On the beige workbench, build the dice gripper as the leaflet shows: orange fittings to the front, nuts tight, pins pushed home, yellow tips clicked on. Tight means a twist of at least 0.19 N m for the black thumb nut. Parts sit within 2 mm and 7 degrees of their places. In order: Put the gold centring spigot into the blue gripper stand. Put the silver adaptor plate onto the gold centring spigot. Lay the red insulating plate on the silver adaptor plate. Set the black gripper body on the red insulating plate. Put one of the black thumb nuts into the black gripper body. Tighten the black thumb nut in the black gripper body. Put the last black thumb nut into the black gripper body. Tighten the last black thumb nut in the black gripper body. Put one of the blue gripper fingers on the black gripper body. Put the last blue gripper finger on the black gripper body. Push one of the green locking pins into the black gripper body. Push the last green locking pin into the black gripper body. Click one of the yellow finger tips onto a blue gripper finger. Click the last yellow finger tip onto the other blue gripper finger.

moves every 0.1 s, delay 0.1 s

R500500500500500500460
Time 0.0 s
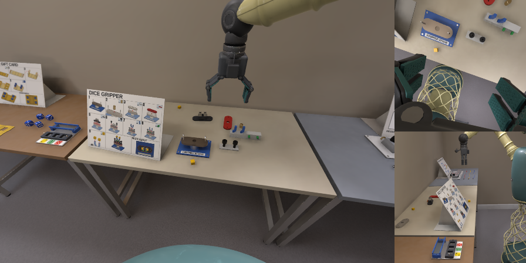C541 R525568376500600501600500491112e604475291

R502504505500500500460
R507512512500500500460
R513522523500500500460
R520531533500501500463e505518524
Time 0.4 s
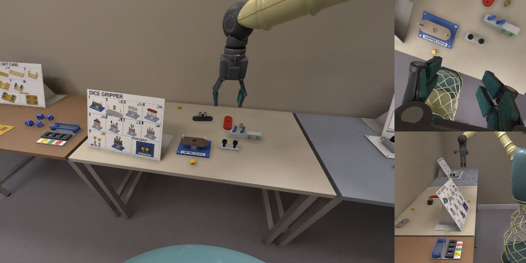C541 R528572380500600501600500491066e604476293

R524537538e506523529
R525539541500501500500e504525530
R525540542500502500500e503526531
R525540542e502527530
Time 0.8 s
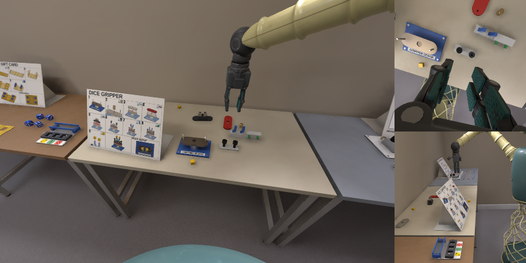C541 R538587396500600500599500490036e605485305

R526541542501501500500e502528529
R526540542501502500500e501530529
R526540542e500532529
R525540542501501500500e499534529
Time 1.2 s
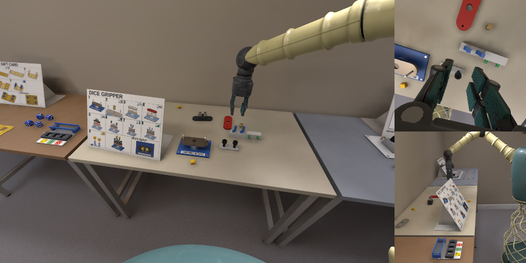C541 R549605415500600499599500487036e606498319

R525541543501502500500e498536529
R526541543e497538528
R525541541e496539527
R523540538501501500500e496539525
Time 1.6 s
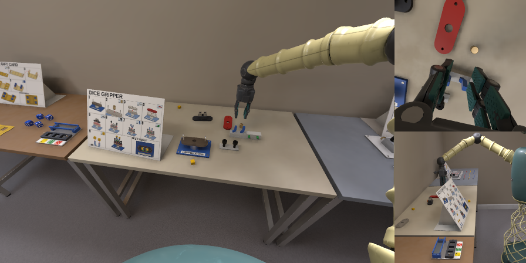C541 R562625435500600499599500485036e605519335

R518535530e496534520
R512529520e496525514
R506517510e498514507
R501506504e499504502
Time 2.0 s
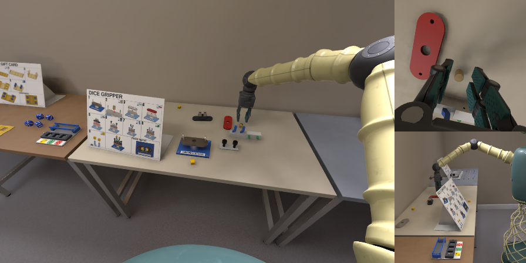C541 R567637445499600499599500485036e603530341

Re499500500
R499499500501500499500
R500499499
hold
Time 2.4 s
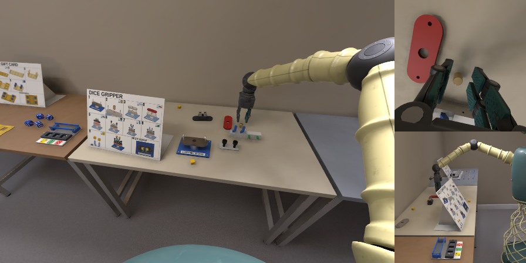C541 R567638445500600500599500485036e603531342

R500504499
R500512498
R500517497
R500517499
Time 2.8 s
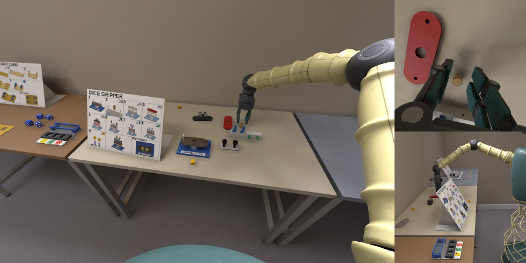C541 R568642444500600500599500485036e603532342

R499512499
hold
R500500500
hold
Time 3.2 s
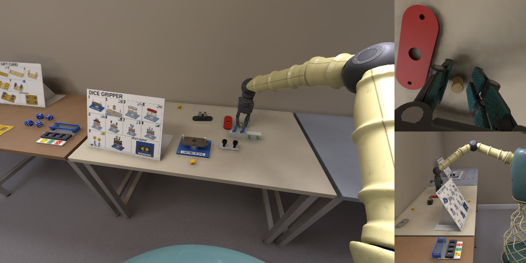C541 R567645444500600500599500485036e602533343

R500500500500500500474
hold
hold
hold
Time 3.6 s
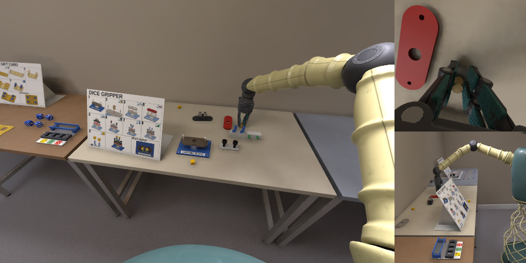C541 R568645444500600500599500485019e602533343

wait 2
R500492500e504499498
R498485500
R489480498
R477480495
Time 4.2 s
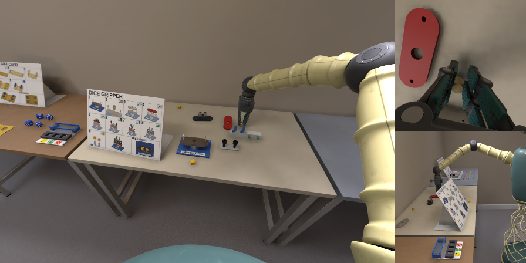C541 R567642444500600500599500485019e603532342

R461482492
R449486489e477486503
R443490488e473488504
R442492487499500500500e471488504
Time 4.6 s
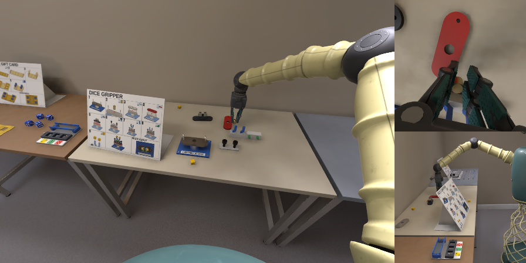C541 R552635441500600500599500485019e596526342

R443492482e472487502
R445492476e474484499
R449492469e477481496
R452492464e479478493
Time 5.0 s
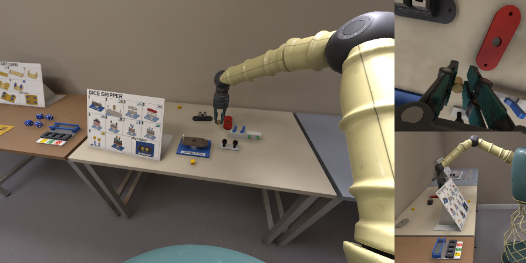C541 R527632433501600500599499485019e584519342

R456492459e481477491
R460493456499500500500e483477489
R463494456e483479489
R466497458e483482491
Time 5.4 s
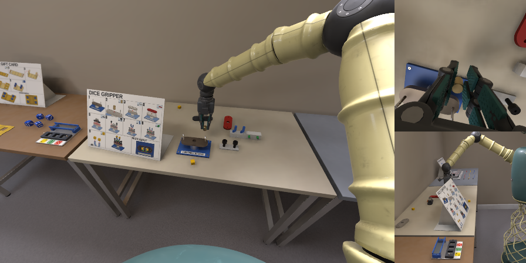C541 R508629416501600500599499485019e575509338

R475503468e486489495
R484507480e490496499
R492506491e496501501
Re500501501
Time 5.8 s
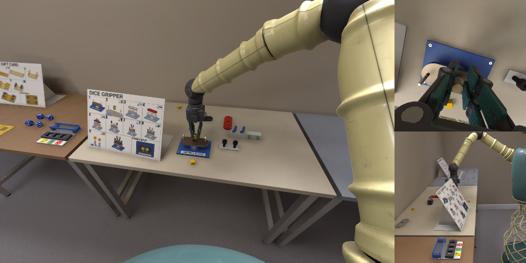C541 R497630402501600500599499484019e568503336

hold
hold
hold
R500502499
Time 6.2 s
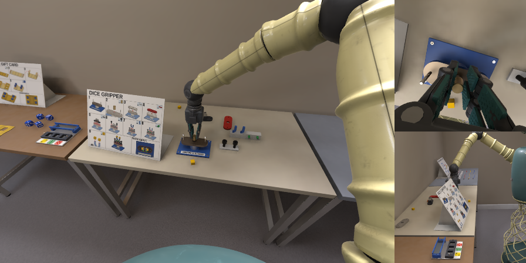C541 R496631401501600499599499485019e568504336

R500503497501500500500
R499503498
R499502499
R500503500
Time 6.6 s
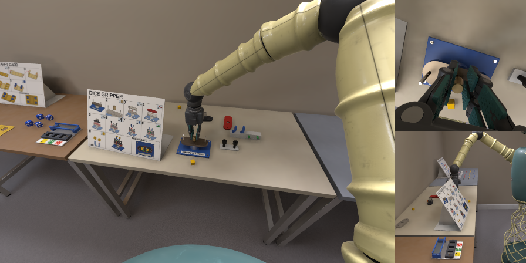C541 R496632401501600500599499485019e568503336

R500505500
R500505500
R500505500
R500504500
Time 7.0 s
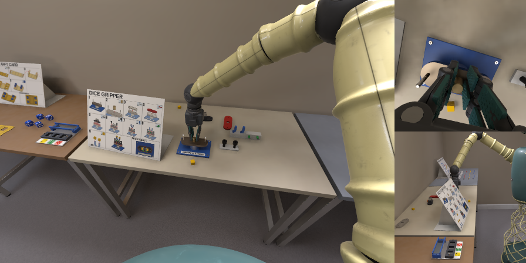C541 R496634401501600500599499485019e567504336

hold
hold
R500502500500500500540
R500502500500500500540
R500501500500500500540
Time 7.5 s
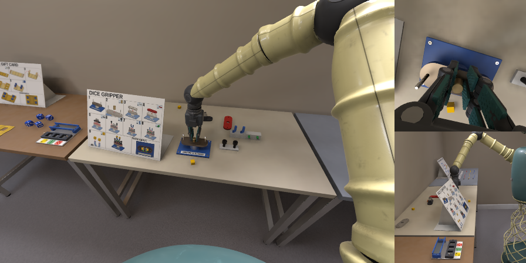C541 R496635401501600500599499485020e567505337

R500500500500500500531
hold
hold
R500495500
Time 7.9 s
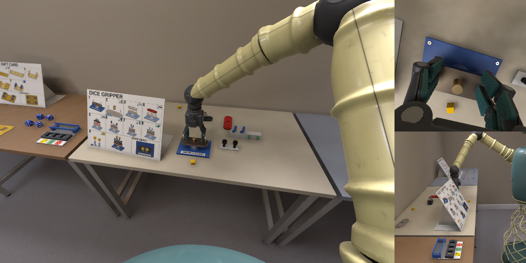C541 R496635401500600500599499485068e567505337

R500486499e503494495
R499476500e505491492
R497468501500498500500e506489491
R492459505500492500500e507489491
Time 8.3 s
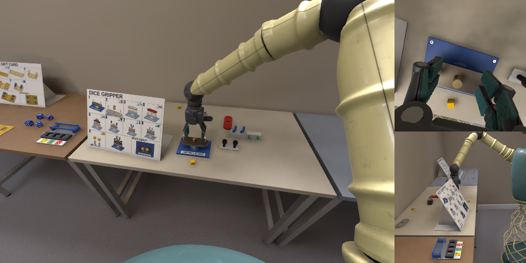C541 R496630401501600500599499485069e568502335

R487450508500484500500e507491492
R482444511500478500500e504494495
R478443514500475500500e500498498
R476444515500474500500e496501501
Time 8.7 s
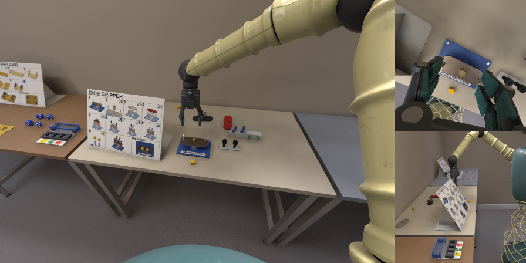C541 R490609404501600500600499506069e571498331

R475444516500474500500e492502503
R475444516500475501500e488502504
R475446515500477501500e483502504
R478454513500482500500e481502503
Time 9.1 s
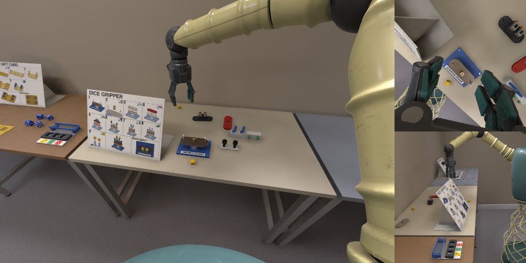C541 R480584410500600500590500543069e568499332

R484465510500490500500e483501502
R490479506500496500500
R496491502
hold
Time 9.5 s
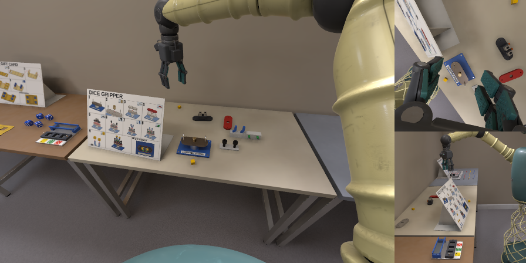C541 R473568415500600500581500559069e561499333

hold
hold
hold
B501500502
B503500509
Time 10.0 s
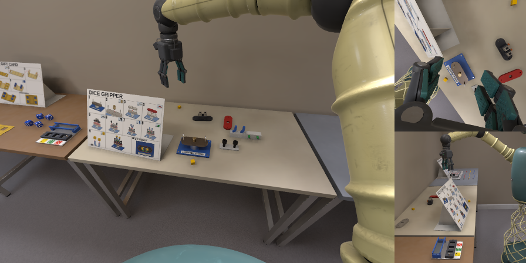C541 R473567415500600500581500559069e561498333

R499500501 B507500521
B511500532
R497501501 B514501542
B517501552
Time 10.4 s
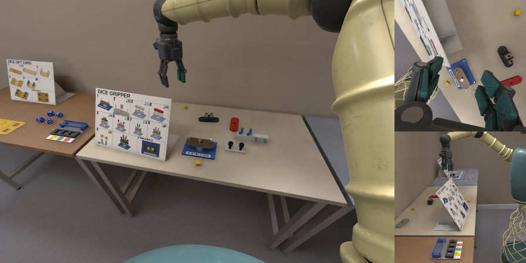C541 R473567415500600500581500558069e558498335

R498500499 B520501560
R498500500500499500500 B522501567
B524502573
B526502576
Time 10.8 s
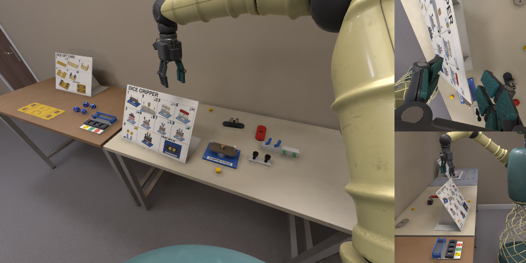C541 R472567415500600500581500559069e560498333

R498500500 B527502576
B526502576
B525502575
B524502572
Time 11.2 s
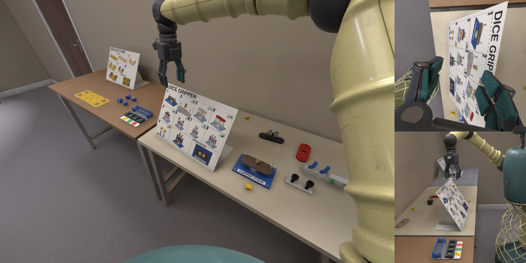C541 R472567415500600500581500559069e560499333

B522502566
B520501558
R501499499 B517501550
R502499499 B514501542
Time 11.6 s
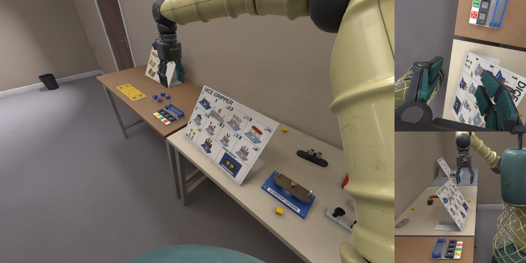C541 R472567415500600500581500559069e560499332

B511501531
B507500519
R502499499 B502500508
R503499499500501500500
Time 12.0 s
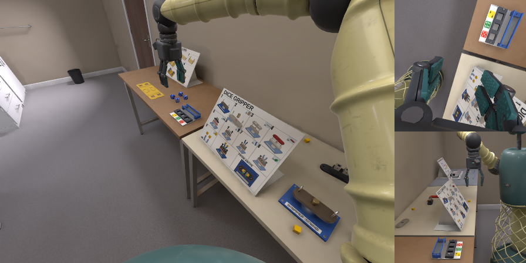C541 R472568415500600500581500559069e560498332

hold
R499500500
hold
hold
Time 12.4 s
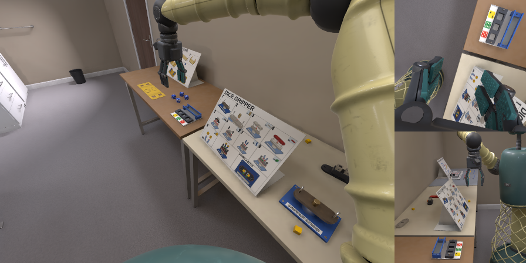C541 R473567415500600500581500559068e560498333

hold
R507505507
R516511516
R528517525
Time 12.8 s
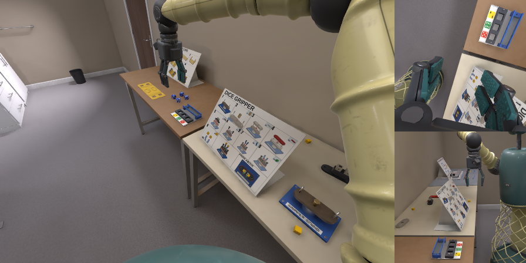C541 R474568416500600500581500559069e561499333

R536520532500501500500
R540523536e515523515
R540525538500501500500e515526516
R541526539501502500500e512525515
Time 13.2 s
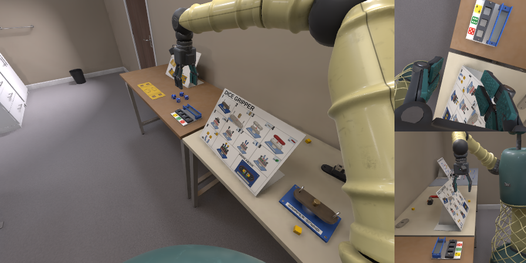C541 R488576429500600500582500558069e566506338

R542525539501502500500e510526514
R541524538501502500500e507528515
R541525539501502500500e505529515
R542526539501502499500e503531515
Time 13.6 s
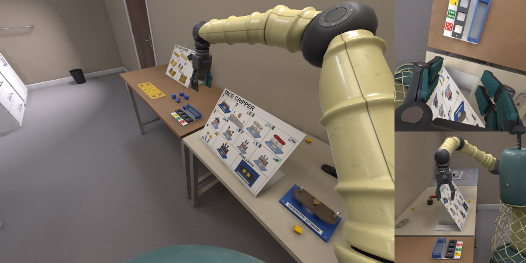C541 R506587446500600500583501556069e570518345

R543526537500502499500
R546526532501502500500
R548526526501502500500
R552525517501502499500
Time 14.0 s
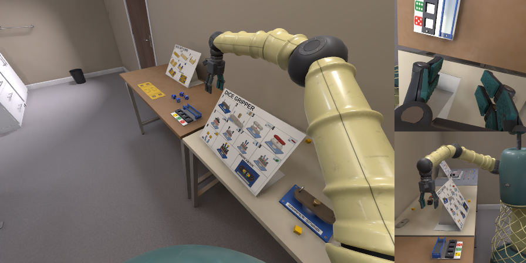C541 R525599462500600499585501553069e572533351

R554525510501502499500e527516501
R557525502501502500500
R557525497501502500500
R557525494501502500500
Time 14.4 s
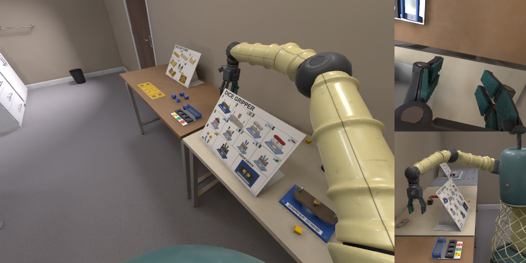C541 R552612467500600500586500550069e586541351

R555524494500502500500e536509491
R556524494500502500500e534511492
R557525494500502500500e532512492
R557524494500502499500e530514492
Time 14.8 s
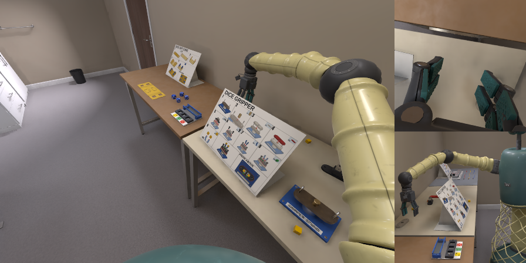C541 R574621465499600500588500548069e598544348

R555524494500502499500
R552526494
R548526495
R536523496
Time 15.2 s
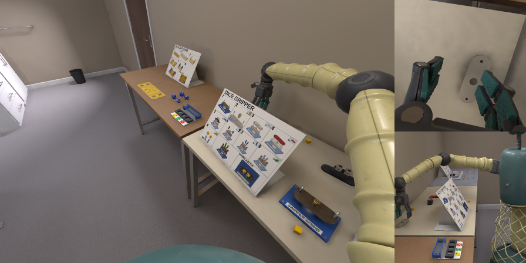C541 R598632462500600500589500546069e610550345

R521518498
R508509499
hold
R499499500
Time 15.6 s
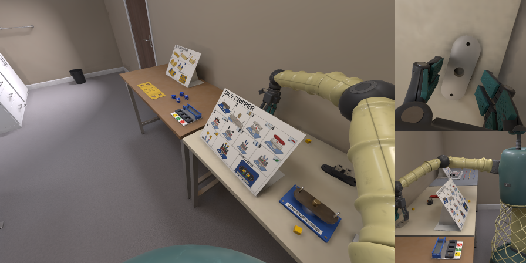C541 R609640461500600500589500546069e614555344

R500500500
R499502500
R499507499
R498512499
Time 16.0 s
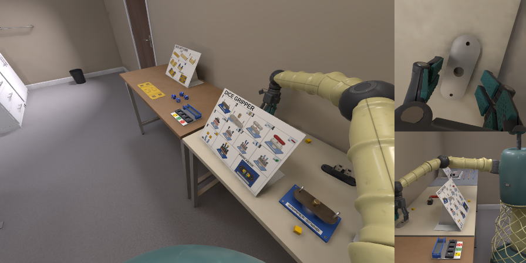C541 R609641461500600500589500546069e614555344

R498515499500501500500e503511501
R499515500e502511501
R500509500
hold
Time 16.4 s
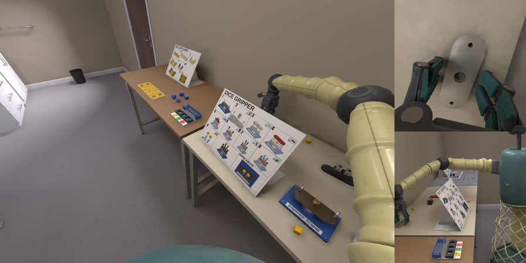C541 R609647461500600500589500545069e614559345

hold
hold
hold
hold
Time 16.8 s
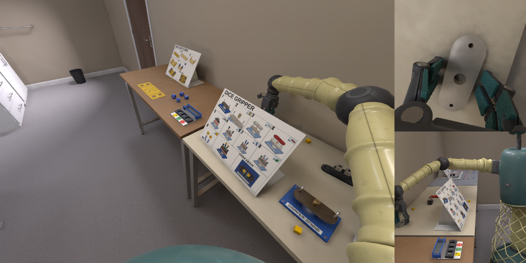C541 R609648461500600500589500545069e614559345

R499500500500500500475
hold
hold
R500499499
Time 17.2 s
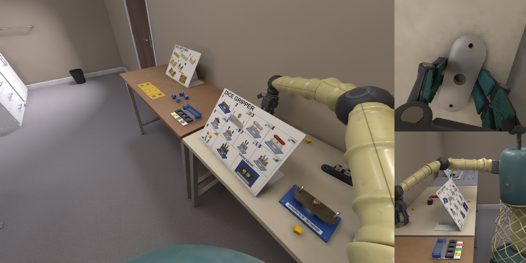C541 R609648461500600500589500545051e614559345

hold
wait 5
R499498500
hold
R499498500
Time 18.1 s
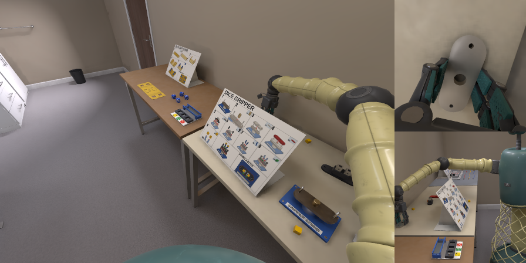C541 R609648461500600500589500545051e614559345

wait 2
R499491500
R499484498
R500478489
R502476478
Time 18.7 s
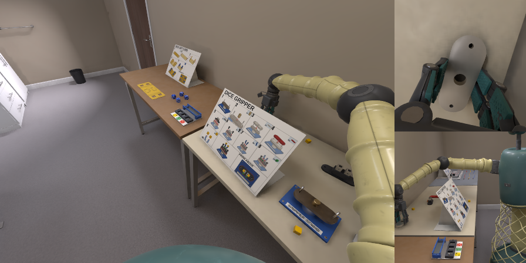C541 R609645461500600500589500545051e614557344

R504476462500499501500
R505479449499498501500e543465460
R506482442499498501500e545468455
R506484440499498501500e541472454
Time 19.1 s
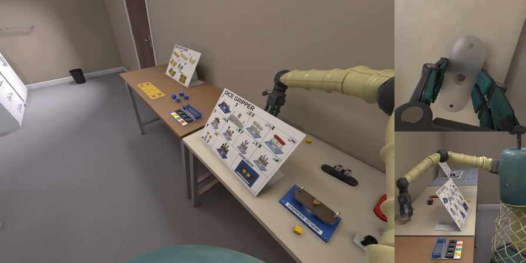C541 R610636446500600501589499547051e628543332

R505485440499497500500e538476453
R505485440
R506485440498498501500
R506486440498497501500e532488451
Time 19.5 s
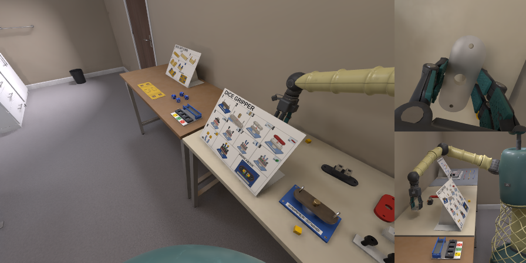C541 R613630420501600502587499549051e645531311

R506486441499497500500e532493449
R506486440499498500500e530496448
R505485440499498500500e528500448
R505486441498497500500e527504447
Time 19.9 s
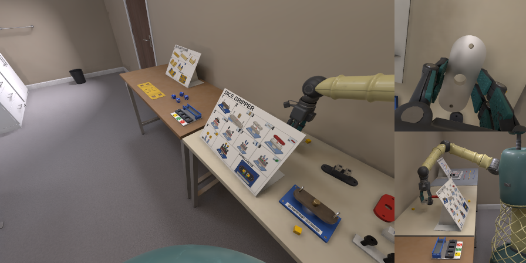C541 R616623391500600501585499553051e662527282

R505487443e525509448
R505487447499499500500e523513450
R504490458499499500500e517513461
R502493471e511511474
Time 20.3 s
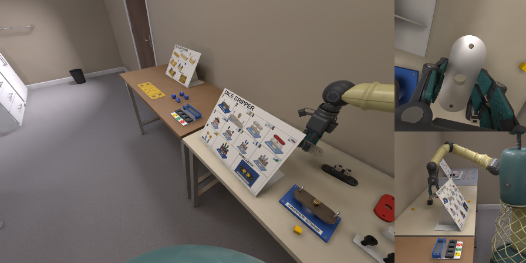C541 R618619370500600501584499555051e671531265

R501497486
hold
hold
hold
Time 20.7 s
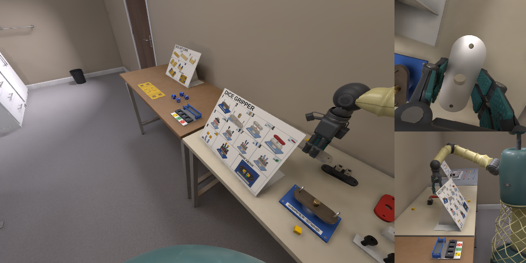C541 R619617362500600500583500555051e674534258

hold
hold
R499498501
R498498501 B500500499
R498499501 B500500497
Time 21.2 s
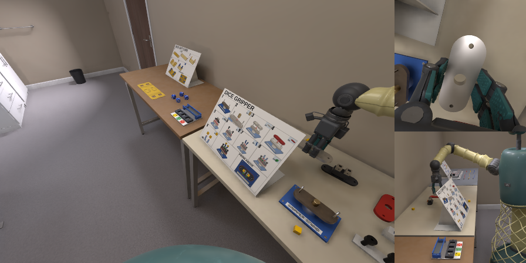C541 R619617362500600500583500555051e674534258

R497499502500499500500 B500500496
R497499503 B500500494
R495499504 B499500492
R494498504500499500500 B499500491
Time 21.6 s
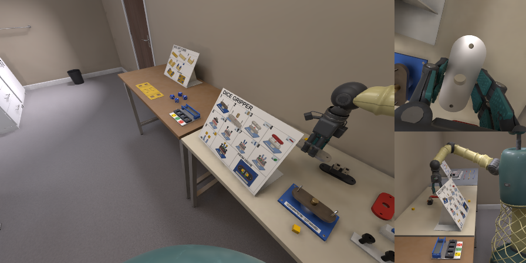C541 R618617363500600500583500556051e673533259

R493498505 B499500490
R491499508500498500500 B499500489
R489499509500498500500 B499500488
R488499510500498500500 B499500486
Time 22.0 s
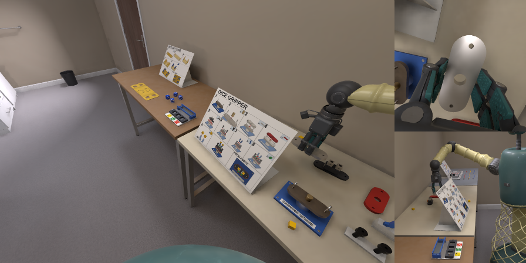C541 R616617366500600500582500558051e671530263

R487499510501498500500 B498500485
R486498511501497500500 B498500484
R485498512500497500500e491495518 B498500483
R483499514500497500500 B498500481
